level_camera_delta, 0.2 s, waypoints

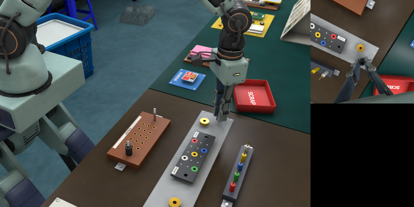R 188 568 717, 0 100 -1, -27 1 96, 16. Camera 613, 0 60 80, 100 0 0

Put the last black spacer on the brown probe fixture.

R492469499500486500484
